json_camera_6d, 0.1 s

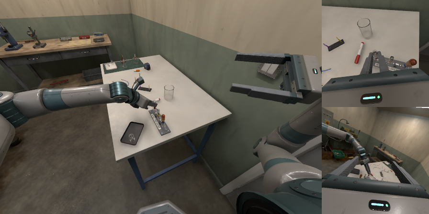R 232 -108 345, -90 -24 36, 39 -81 44, 128. L -44 -19 684, 47 15 87, 74 46 -49, 19. Camera 555, 0 -73 -69
{"right": {"position": [0.232, -0.108, 0.345], "rotation": [-0.181, -0.539, -0.823, 0.391, -0.807, 0.443], "gripper": 0.128}, "left": {"position": [-0.044, -0.019, 0.684], "rotation": [0.475, -0.874, -0.105, 0.742, 0.461, -0.487], "gripper": 0.019}}

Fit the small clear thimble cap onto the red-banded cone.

{"right": {"position": [0.232, -0.108, 0.346], "rotation": [-0.181, -0.538, -0.823, 0.391, -0.807, 0.442], "gripper": 0.128}, "left": {"position": [-0.044, -0.013, 0.689], "rotation": [0.477, -0.873, -0.101, 0.743, 0.462, -0.485], "gripper": 0.000}}
